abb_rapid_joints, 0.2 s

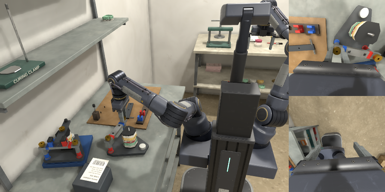R joints -24 19 7 55 -21 115 24, 418 -153 311, 0 0 -100, 0 -100 0, 110. L joints 4 -60 -46 94 -58 106 -160, -122 519 113, 0 0 -100, -100 2 0, 24. Torso joints 355. Base. Camera -953 124 799, 81 26 -53, 27 -96 -7
T_ROB_R: MoveAbsJ [-24.4,18.9,7.4,55.5,-21.4,115.2,24.1], vmax, fine, tool0;
T_ROB_R: g_MoveTo 110.0;
T_ROB_L: MoveAbsJ [3.9,-60.2,-46.2,93.9,-58.1,106.0,-159.6], vmax, fine, tool0;
T_ROB_L: g_MoveTo 24.4;
Set_torso [355.1];
Set_base [0.0,0.0,0.0];

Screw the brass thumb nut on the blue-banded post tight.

T_ROB_L: MoveAbsJ [3.5,-60.5,-45.8,93.8,-58.5,106.6,-162.4], vmax, fine, tool0;
T_ROB_L: g_MoveTo 18.4;
